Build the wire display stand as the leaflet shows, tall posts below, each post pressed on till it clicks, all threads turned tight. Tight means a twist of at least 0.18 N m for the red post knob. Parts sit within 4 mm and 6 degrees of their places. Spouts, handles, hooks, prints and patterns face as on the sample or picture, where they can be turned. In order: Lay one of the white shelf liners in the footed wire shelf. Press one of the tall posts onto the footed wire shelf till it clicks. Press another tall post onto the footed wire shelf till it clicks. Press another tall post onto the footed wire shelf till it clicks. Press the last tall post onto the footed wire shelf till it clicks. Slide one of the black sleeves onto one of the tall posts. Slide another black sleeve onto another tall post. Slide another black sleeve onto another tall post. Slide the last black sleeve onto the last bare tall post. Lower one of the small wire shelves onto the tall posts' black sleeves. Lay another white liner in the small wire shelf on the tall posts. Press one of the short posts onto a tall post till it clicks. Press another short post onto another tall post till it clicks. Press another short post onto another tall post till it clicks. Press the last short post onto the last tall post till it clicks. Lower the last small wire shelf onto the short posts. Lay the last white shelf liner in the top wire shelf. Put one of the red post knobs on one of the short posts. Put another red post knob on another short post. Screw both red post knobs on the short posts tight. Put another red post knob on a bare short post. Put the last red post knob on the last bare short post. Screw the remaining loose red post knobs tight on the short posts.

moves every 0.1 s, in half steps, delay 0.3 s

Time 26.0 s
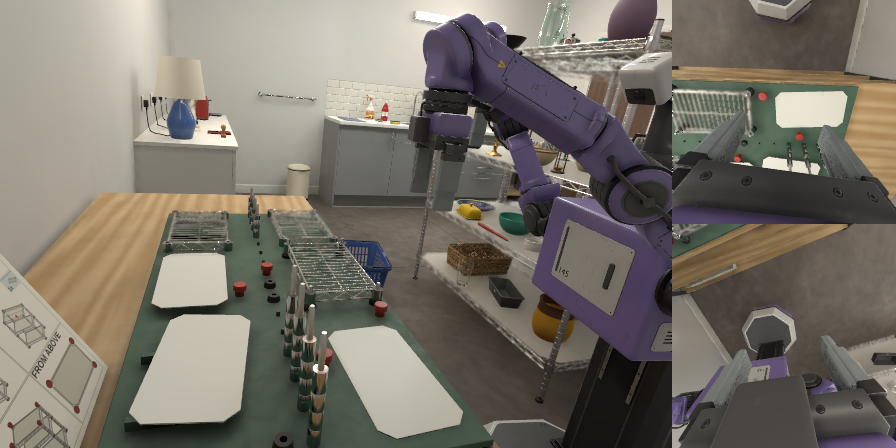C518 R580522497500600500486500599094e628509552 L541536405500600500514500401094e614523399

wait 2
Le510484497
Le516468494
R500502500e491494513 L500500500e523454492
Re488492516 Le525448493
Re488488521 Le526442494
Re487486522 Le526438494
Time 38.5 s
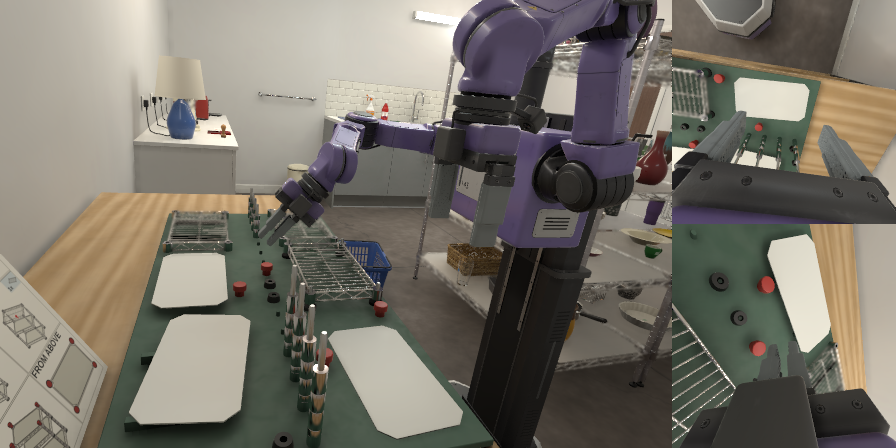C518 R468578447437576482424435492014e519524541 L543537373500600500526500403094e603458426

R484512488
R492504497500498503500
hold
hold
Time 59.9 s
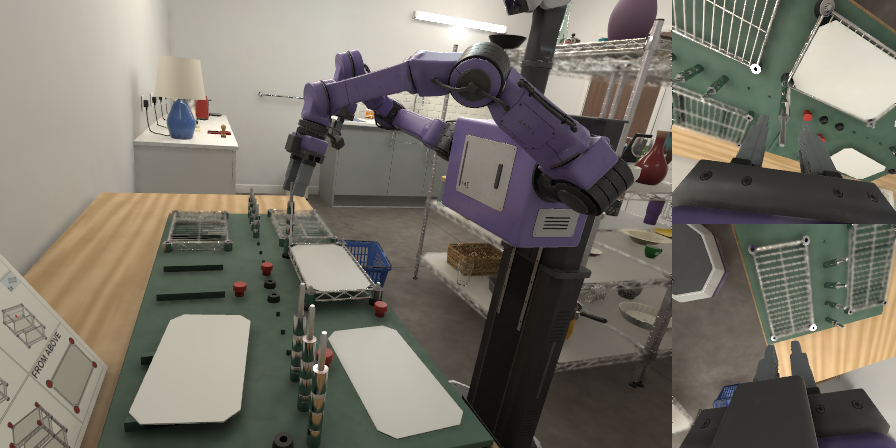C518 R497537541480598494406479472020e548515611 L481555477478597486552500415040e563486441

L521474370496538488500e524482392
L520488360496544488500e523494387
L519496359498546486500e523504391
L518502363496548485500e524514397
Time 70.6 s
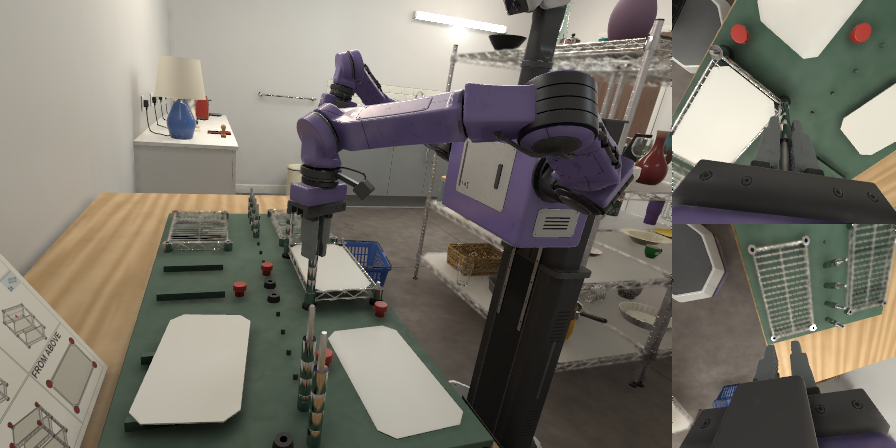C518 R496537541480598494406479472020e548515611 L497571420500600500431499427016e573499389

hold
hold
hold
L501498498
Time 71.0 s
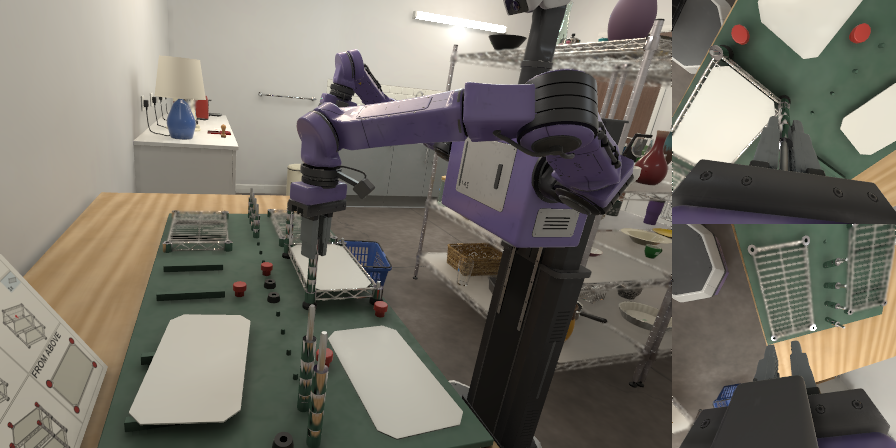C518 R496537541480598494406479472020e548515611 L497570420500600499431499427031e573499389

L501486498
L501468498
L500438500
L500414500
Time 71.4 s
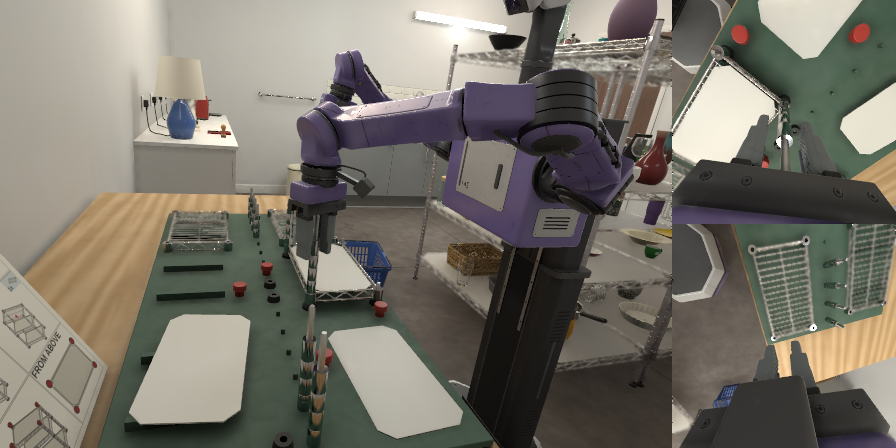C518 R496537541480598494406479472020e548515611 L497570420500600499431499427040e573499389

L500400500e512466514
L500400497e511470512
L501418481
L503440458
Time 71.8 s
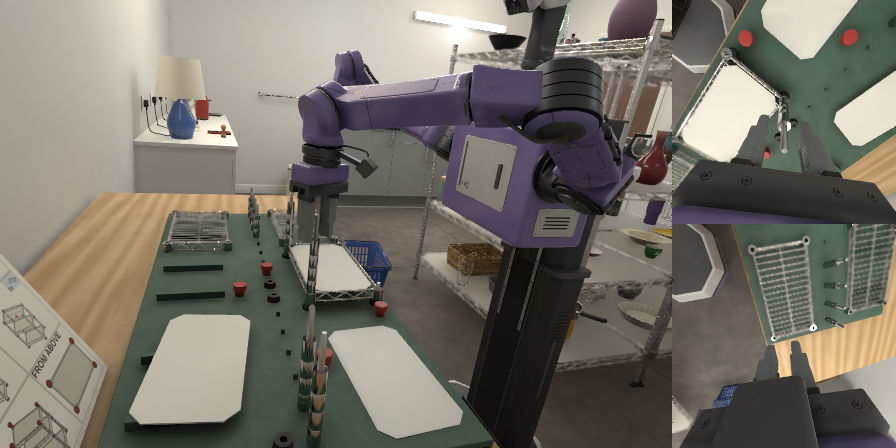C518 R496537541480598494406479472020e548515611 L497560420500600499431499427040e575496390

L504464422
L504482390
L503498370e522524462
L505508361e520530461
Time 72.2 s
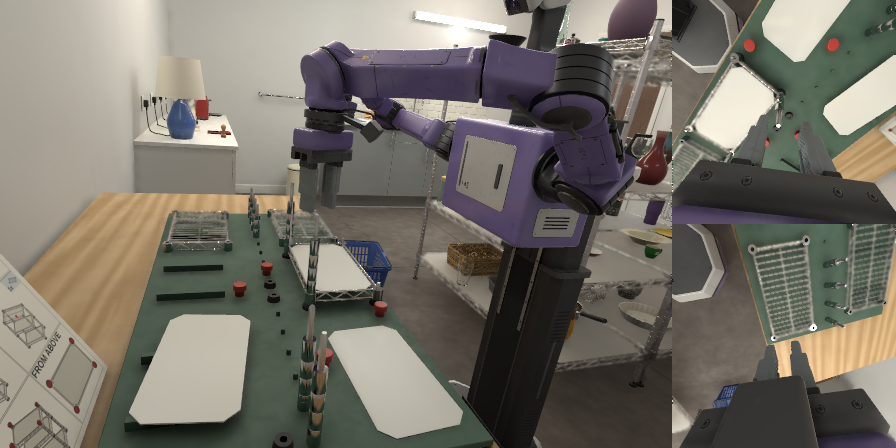C518 R497537541480598494406479472020e548515611 L497547416500600499431499427040e577491391

L506518360e516534463
L506522360e513534468
L505526361
L505530361500500500500
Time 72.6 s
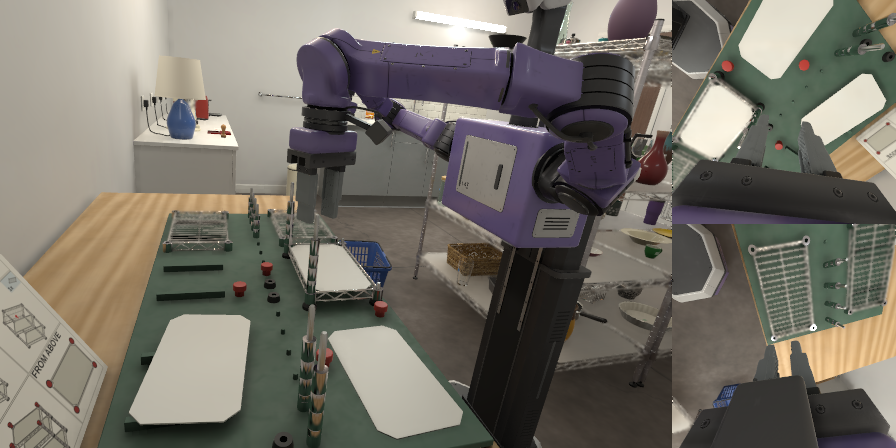C518 R497537541480598494406479472020e548515611 L498546395500600500431500427040e581494385

L506536367
L505540379
L504538407
L502532438
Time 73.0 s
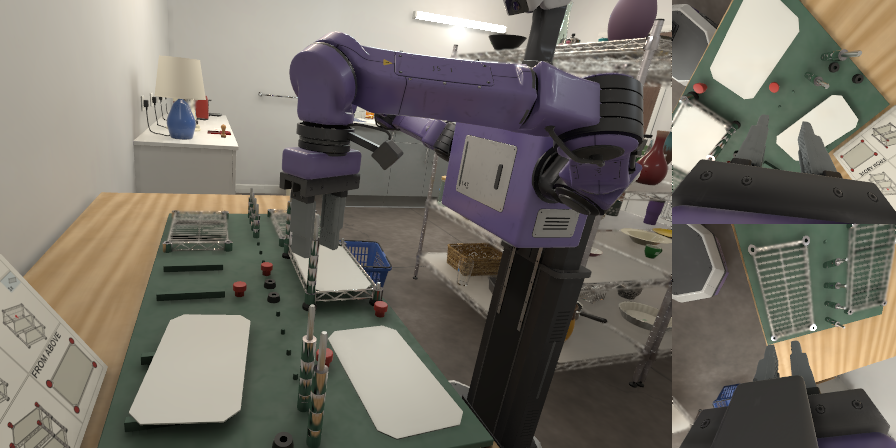C518 R497537541480598494406479472020e548515611 L499551373500600500431500427040e582500381

L501522467
hold
hold
hold
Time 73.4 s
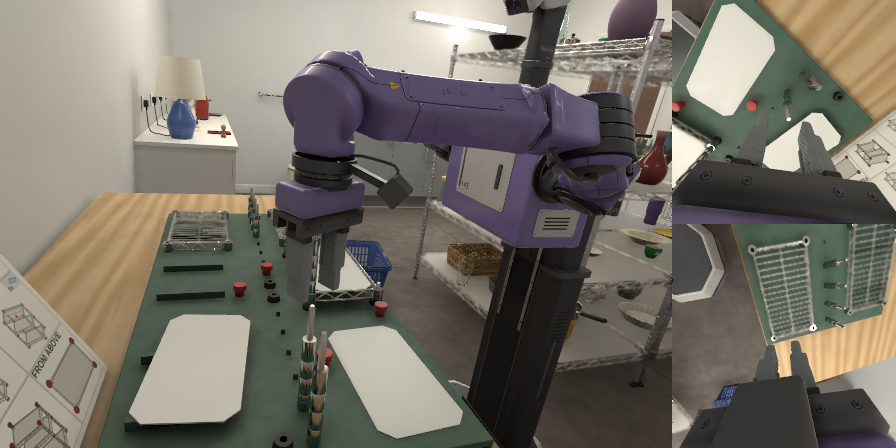C518 R497537541480598494406479472020e548515611 L499557358500600500431500428040e580505380

hold
L500510500
L500522500
L500546500
L498564499e501528488
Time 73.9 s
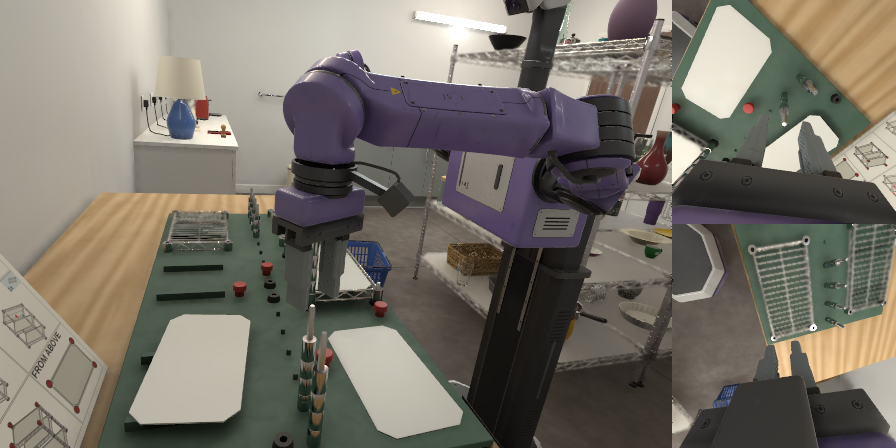C518 R497537541480598494406479472020e548515611 L499558357500600500431500427040e580506379

L500580497
L498582499
L500570500
L502554501
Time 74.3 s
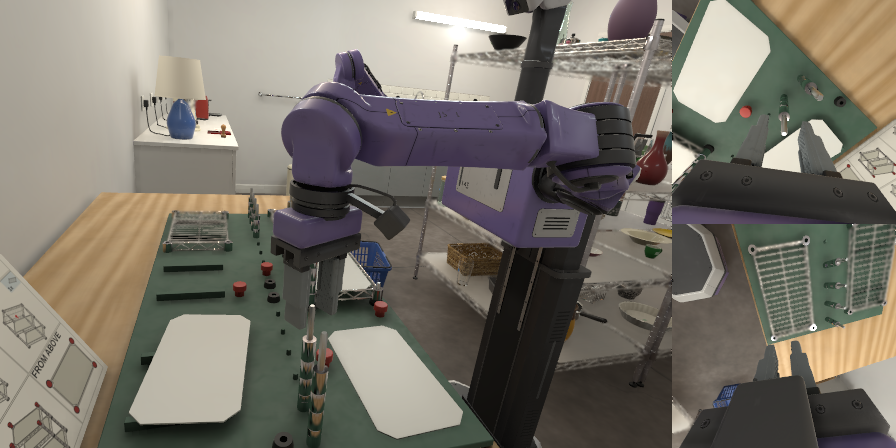C518 R497537541480598494406479472020e548515611 L499565357500600500431500427040e580508379

L500538500
L500530500
L500518500
hold
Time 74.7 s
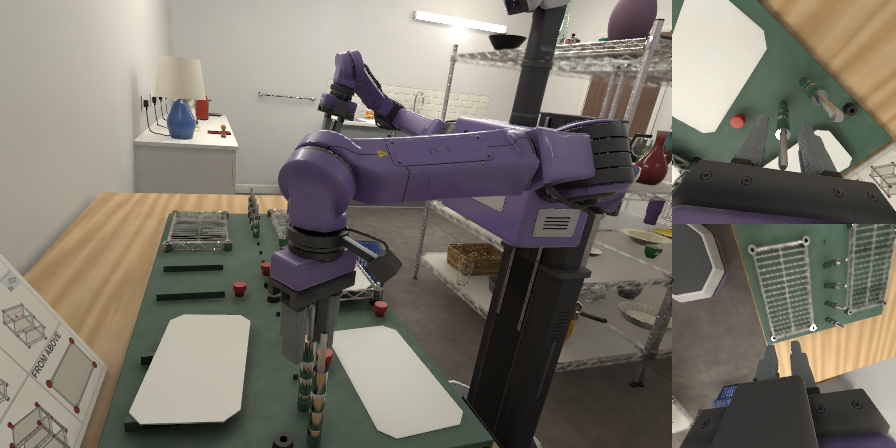C518 R497537541480598494406479472020e548515611 L499576356500600500431500427040e580512377

hold
hold
L500500500500500500460
hold
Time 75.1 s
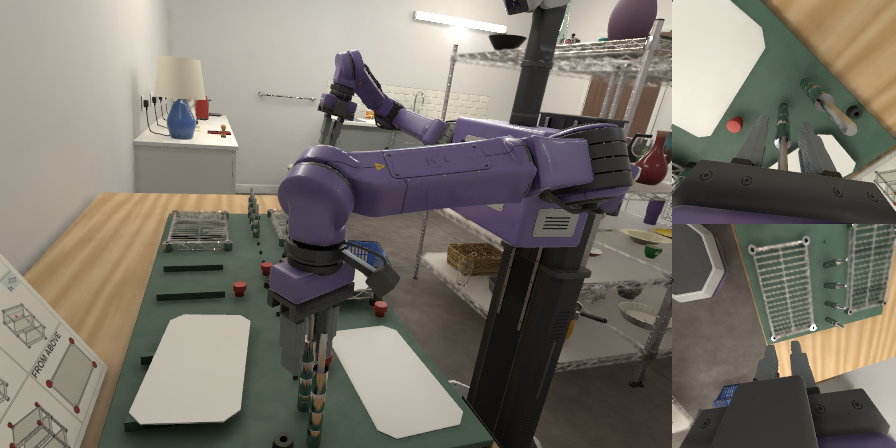C518 R497537541480598494406479472020e548515611 L499579356500600500431500427040e580514377

L500500500
hold
hold
hold
L500484500
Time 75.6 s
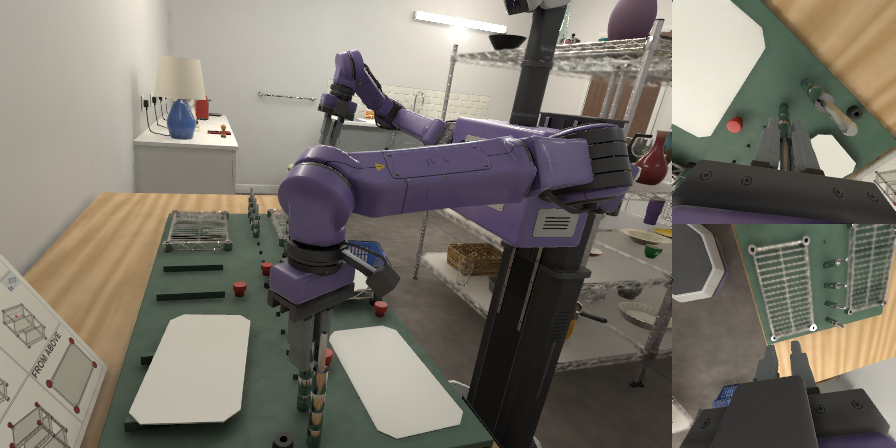C518 R497537541480598494406479472020e548515611 L499579356500600500431500427016e580514377

L502468501
L508444516
L517432534
L533428565e547460482
L545434593e557460479
L551444615e557460481
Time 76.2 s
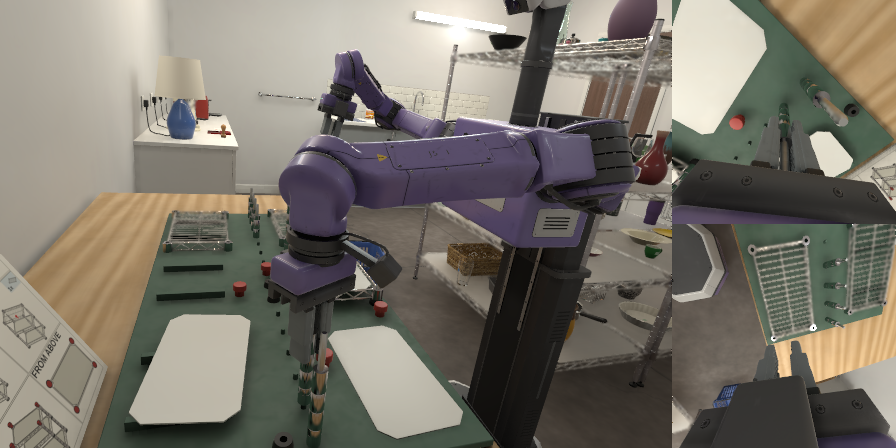C518 R496537541480598494406479472020e548515611 L499575357500600500431500427016e581512377

L551454629e548464487
L548464634
L544470639
L540476641
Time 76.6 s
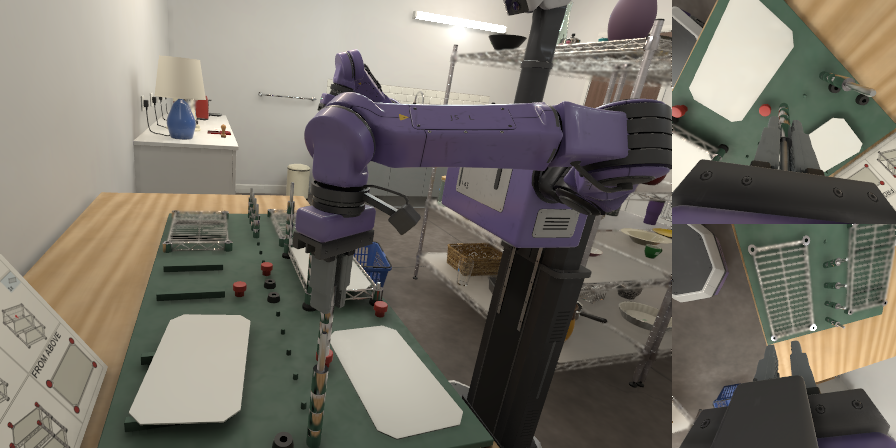C518 R497537541480598494406479472020e548515611 L505564370499600499431499427016e589505374

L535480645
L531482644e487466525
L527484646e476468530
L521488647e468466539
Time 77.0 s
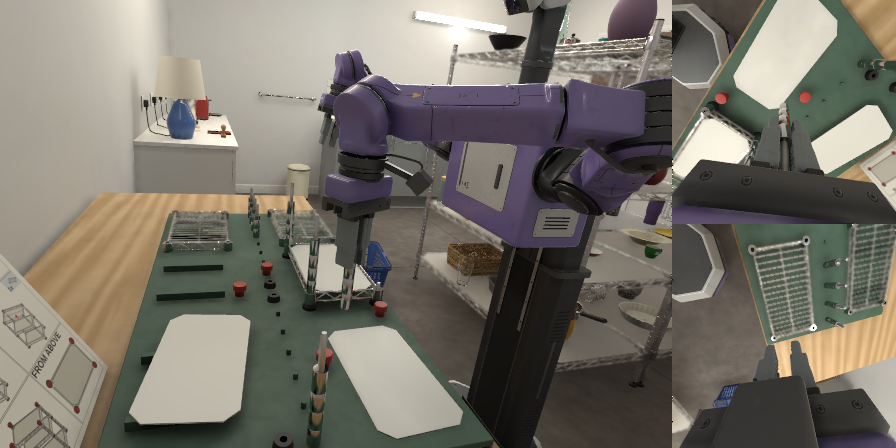C518 R497537541480598494406479472020e548515611 L512559392499600499431499427016e594499374

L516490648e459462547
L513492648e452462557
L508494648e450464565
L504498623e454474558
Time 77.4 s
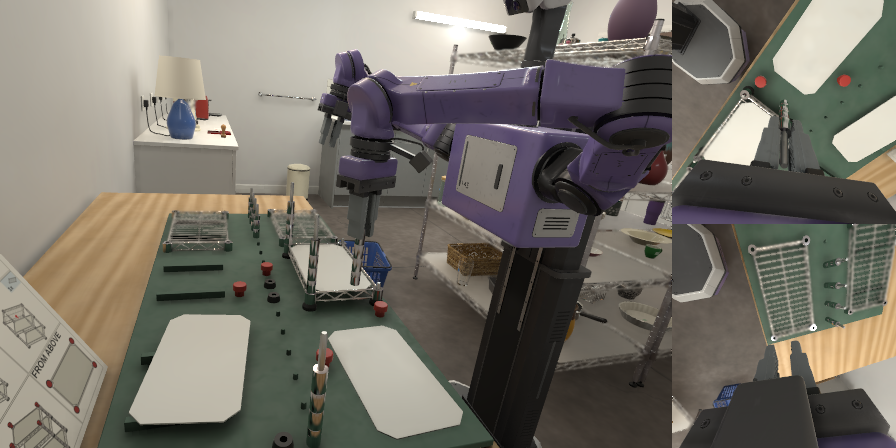C518 R497537541480598494406479472020e548515611 L517556415500600499431499427007e592493378

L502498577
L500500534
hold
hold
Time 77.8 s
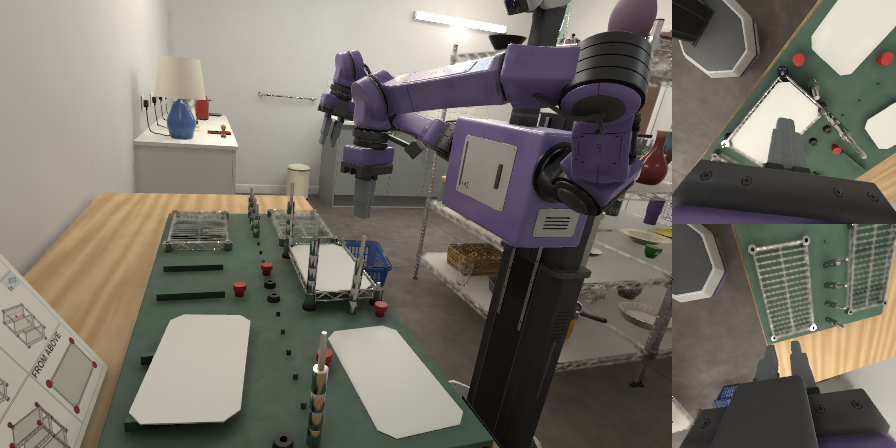C518 R497537541480598494406479472020e548515611 L518555438500600499431499427000e584487388

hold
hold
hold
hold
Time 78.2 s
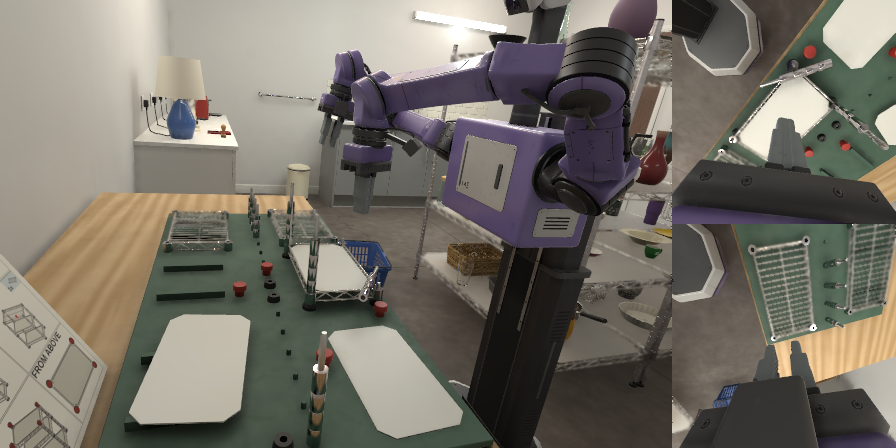C518 R497537541480598494406479472020e548515611 L518555443500600500431500427000e582486390

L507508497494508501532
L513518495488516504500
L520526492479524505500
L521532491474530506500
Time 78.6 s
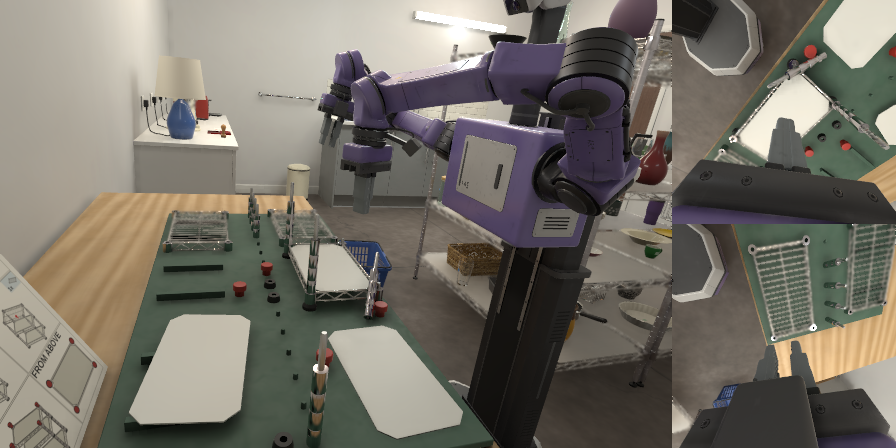C518 R497537541480598494406479472020e548515611 L518555443500600500431500427000e582486390

L520532489469534505500
L519532491469536503500
L517530490467536501500
L517528490468534500500e483498520
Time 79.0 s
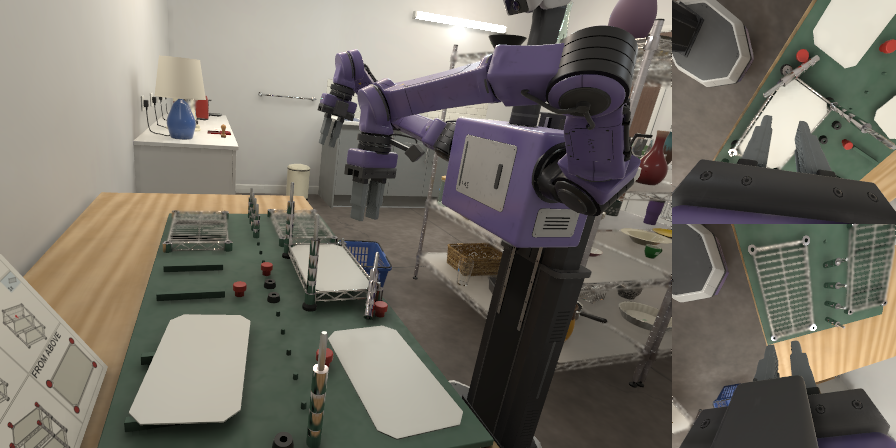C518 R497537541480598494406479472020e548515611 L520559442497600491424492436032e582486391

L517528490468534500500
L517528490467534499500
L515528489466534496500
L517528490466534496500
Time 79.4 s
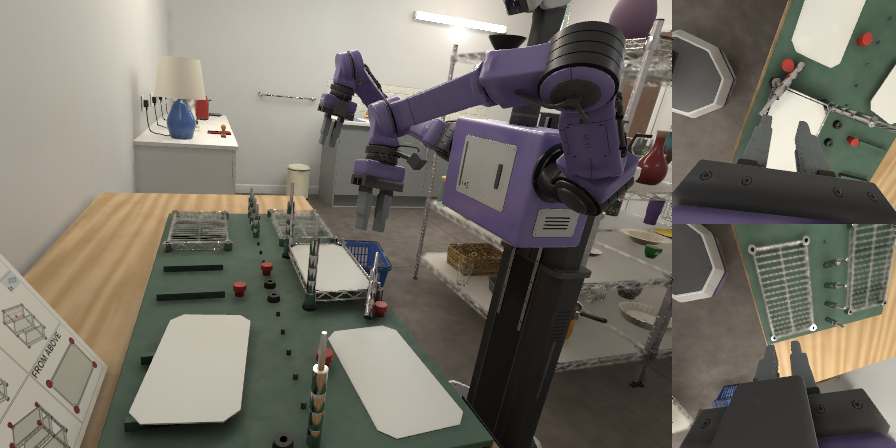C518 R497537541480598494406479472020e548515611 L523564440492596474413481455032e580484394

L517530490466532493500
L518532488466532493500
L515532489469528493500e473504535
L512528489473522493500e475508529
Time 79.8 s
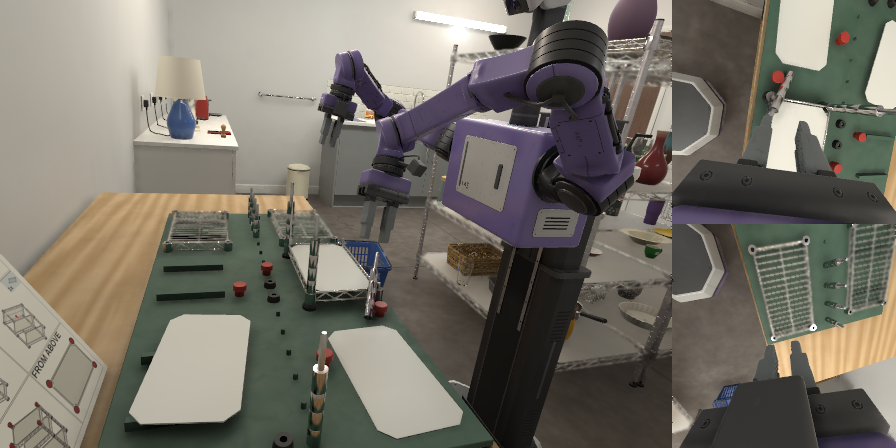C518 R497537541480598494406479472020e548515611 L526568438487590458406476477032e577484399

L507520493483514496500
L505512496
hold
hold
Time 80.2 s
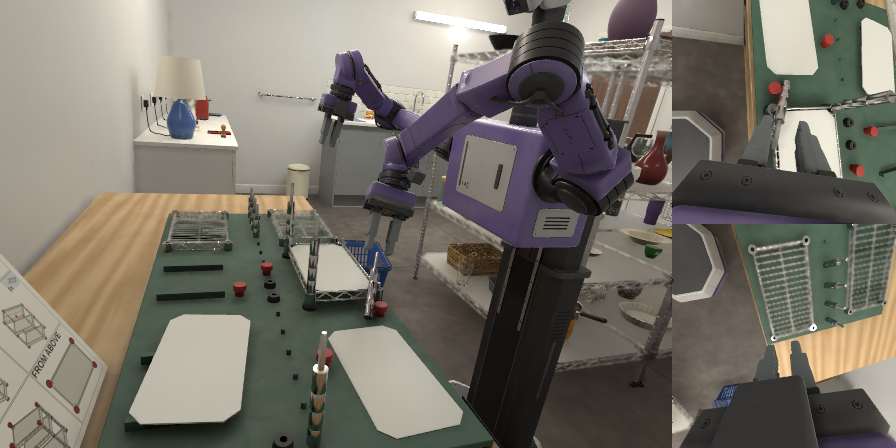C518 R497537541480598494406479472020e548515611 L528574437483582445403478497032e573484405

hold
L498508496
L497518490
L495534482501502498500
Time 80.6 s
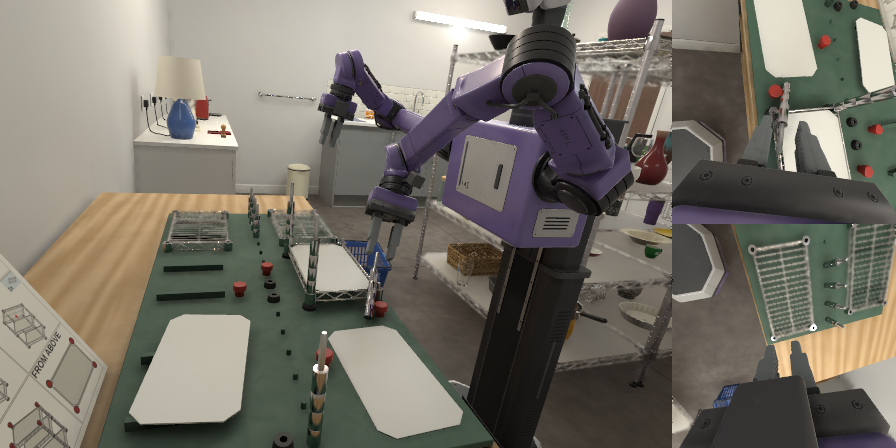C518 R497537541480598494406479472020e548515611 L529575436482580443402479501032e571485406

L493546478
L495546479
L495540482
L496530488
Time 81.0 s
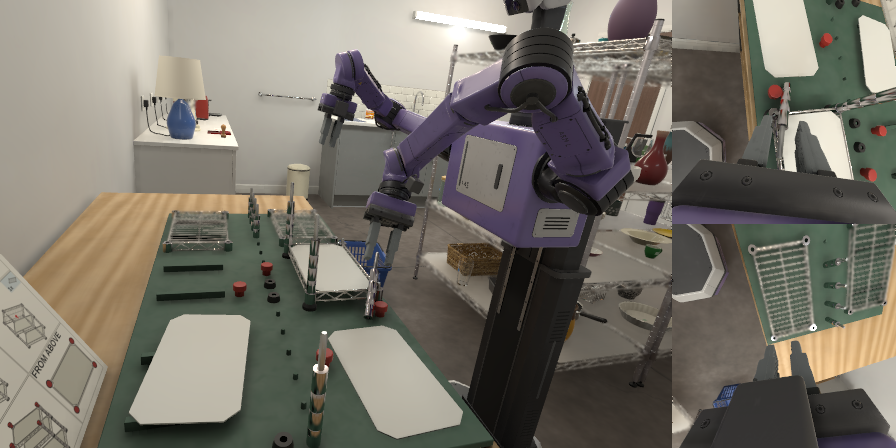C518 R497537541480598494406479472020e548515611 L529578435482580443402479501032e571486405

L497522490502500501500
L497514493e496514488
hold
hold
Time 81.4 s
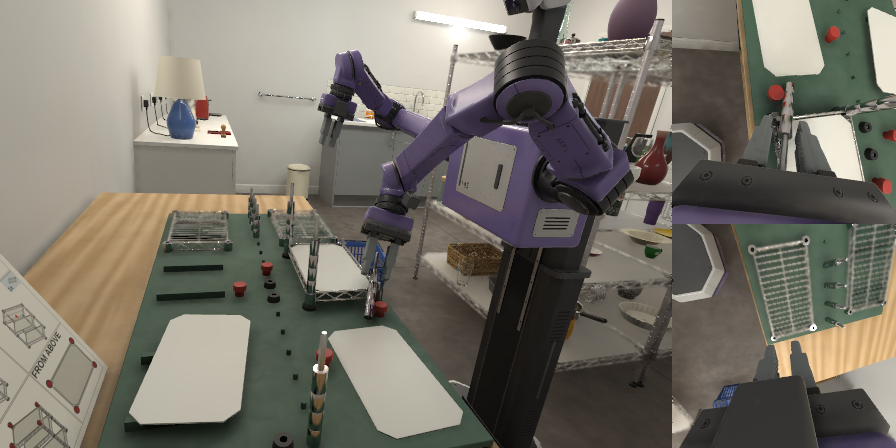C518 R497537541480598494406479472020e548515611 L528585432482580443402479501032e569490404

hold
hold
L502500501500500500468
hold
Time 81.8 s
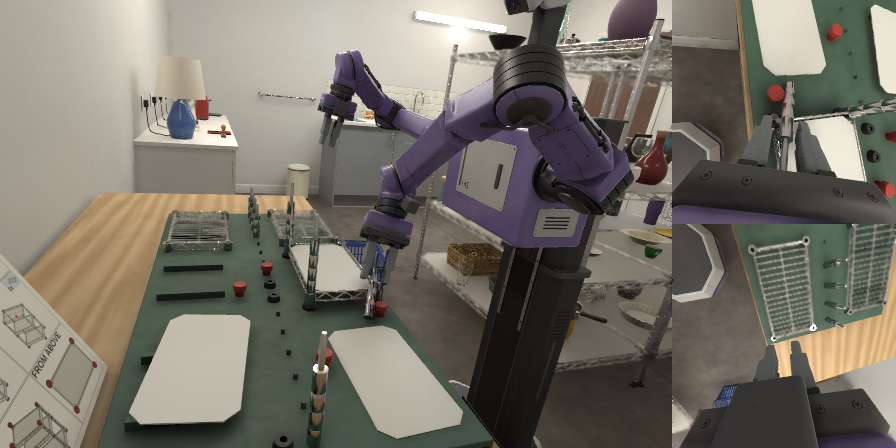C518 R497537541480598494406479472020e548515611 L527586431482581444402479501032e568491402

hold
hold
hold
hold
L503486500
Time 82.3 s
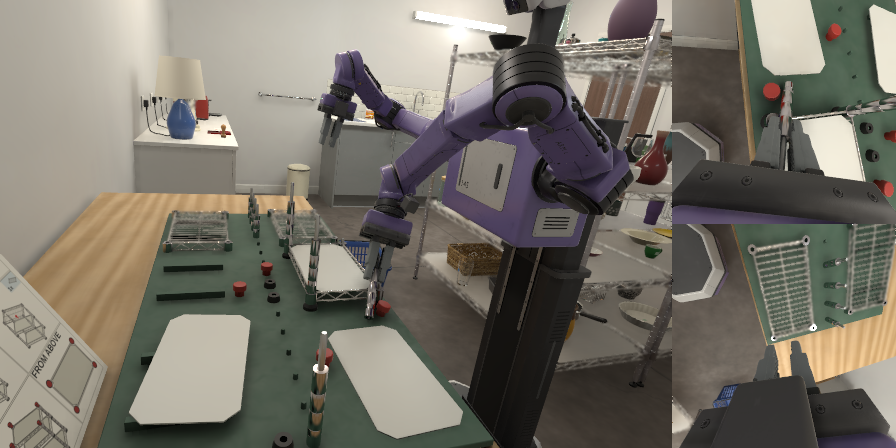C518 R496537541480598494406479472020e548515611 L527586431482581444402479501016e568491402

L503470500501500498500
L502448501
L499434509506500499500e531472487
L491432533517500497500e529478484
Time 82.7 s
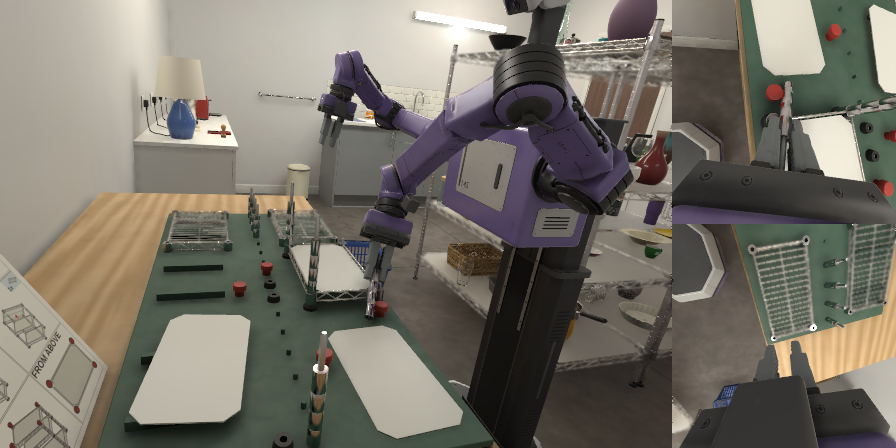C518 R496537541480598494406479472020e548515611 L527585431482581444402479501016e568491402

L486436558531500495500e522490479
L480444577541500494500e514502480
L479454585546500493500e505512479
L478462587549500493500e499520480
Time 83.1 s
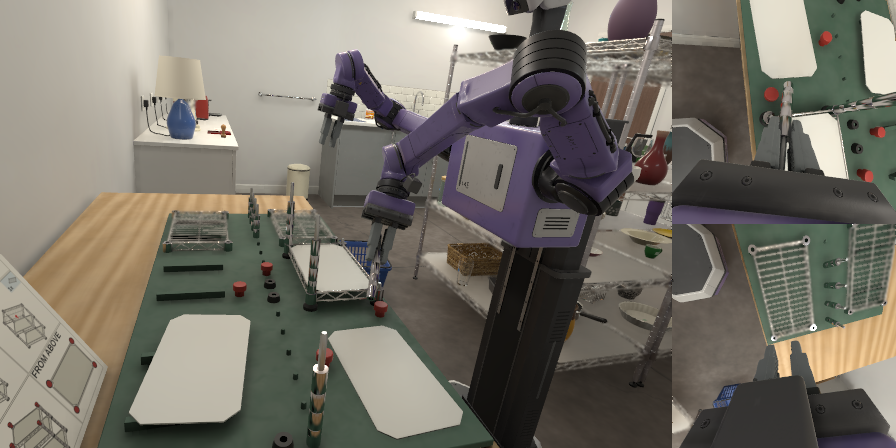C518 R497537541480598494406479472020e548515611 L527575434483584449402480500016e573487400

L478468587549500493500e495524479
L479470585551500494500e493528483
L481472587551500494500e490532483
L481474587551500494500
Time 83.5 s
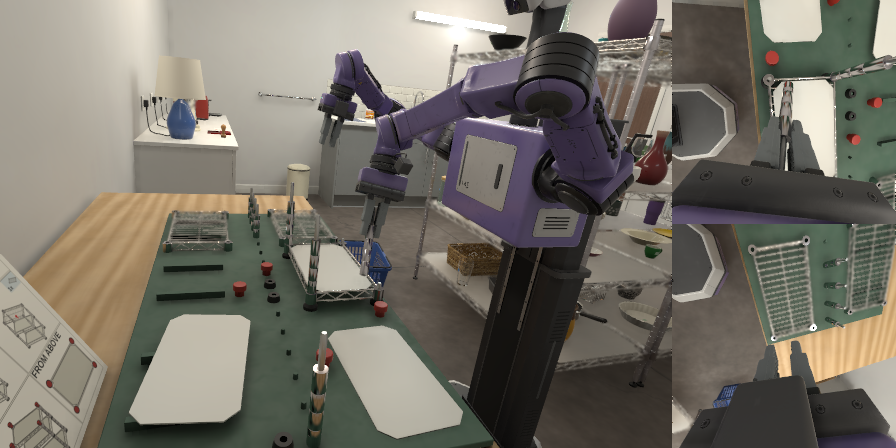C518 R497537541480598494406479472020e548515611 L523568448486595471401484496016e574488397

L479474588551500494500
L478474590552500492500
L477474592552500492500e475544497
L475476598549500493500e470546504
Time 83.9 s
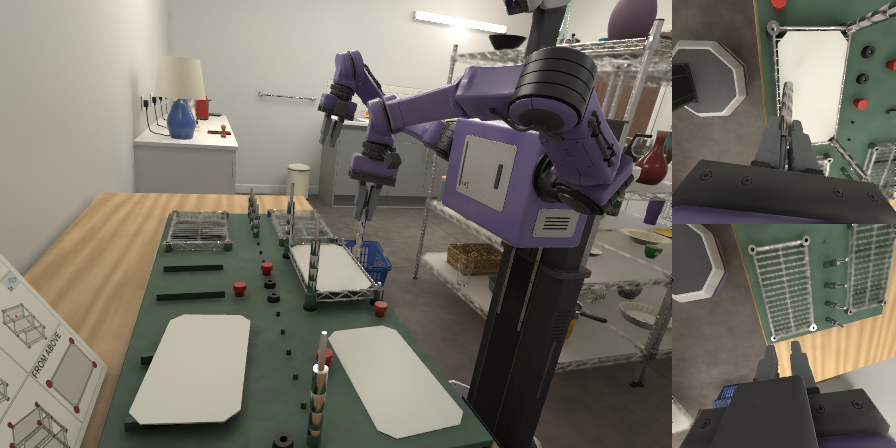C518 R497537541480598494406479472020e548515611 L520563462490599499401490492016e573492395

L474480599548500495500
L478490587539500496500
L483500569530500496500
L490504542
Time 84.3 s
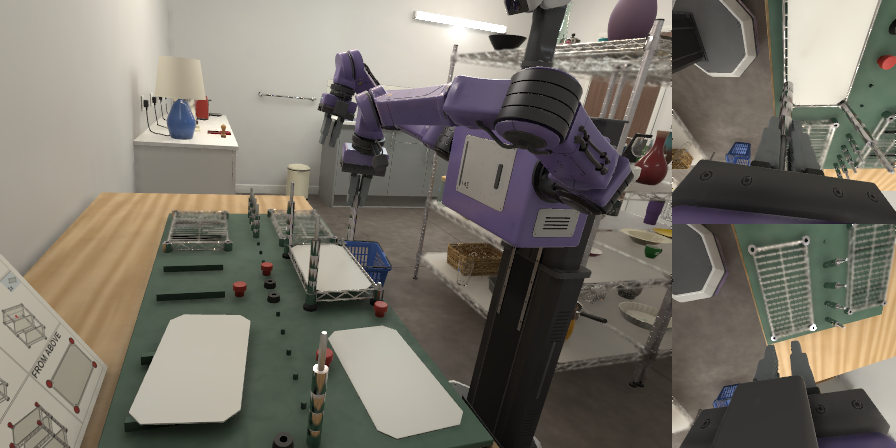C518 R497537541480598494406479472020e548515611 L516559477494596526401496490016e569498394

hold
hold
hold
hold
